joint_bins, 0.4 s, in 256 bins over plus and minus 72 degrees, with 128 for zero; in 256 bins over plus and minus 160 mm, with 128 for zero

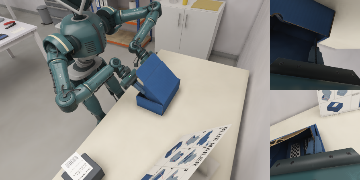R joints 71 38 -82 125 -164 89 90, 517 -113 121, 86 -2 -51, -8 -99 -9, 2. L joints 104 29 -116 124 30 -82 118, 512 94 121, 86 4 -51, -10 99 -8, 2. Torso joints 362. Base. Camera 849 -643 762, -42 57 -71, 84 54 -6

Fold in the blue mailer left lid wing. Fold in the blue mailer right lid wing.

128 128 128 128 128 128 128 0 128 129 128 128 128 129 128 37 128 128 128 128
